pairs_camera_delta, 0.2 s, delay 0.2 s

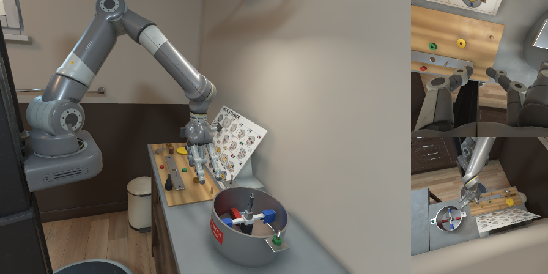R -40 104 826, -8 93 36, 45 36 -82, 28, tips 0 -27 176, 30 125 157, 0 25 178, -30 125 157. Camera 525, 9 -93 -36

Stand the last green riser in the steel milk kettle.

position x=-35 y=-19 z=+109 rotation rx=-0.1 ry=-6.9 rz=-2.4 grip=+1 thumb thumb_x=+0 thumb_y=+0 thumb_z=+0 index index_x=+0 index_y=+0 index_z=+0 middle middle_x=+0 middle_y=+0 middle_z=+0 ring ring_x=+0 ring_y=-1 ring_z=+1
